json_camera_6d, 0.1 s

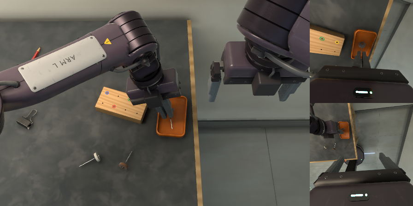R 157 -16 608, 0 44 90, 100 -1 0, 110. L 28 22 857, 32 60 74, 95 -19 -26, 4. Camera 826, -1 -44 -90
{"right": {"position": [0.157, -0.016, 0.608], "rotation": [-0.008, -0.898, 0.439, 1.000, -0.009, -0.001], "gripper": 0.110}, "left": {"position": [0.028, 0.022, 0.857], "rotation": [0.018, -0.780, 0.626, 0.948, -0.185, -0.258], "gripper": 0.004}}

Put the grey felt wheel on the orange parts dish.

{"right": {"position": [0.156, -0.016, 0.608], "rotation": [-0.008, -0.899, 0.438, 1.000, -0.010, -0.003], "gripper": 0.110}, "left": {"position": [0.011, 0.014, 0.821], "rotation": [0.028, -0.816, 0.577, 0.931, -0.190, -0.313], "gripper": 0.044}}
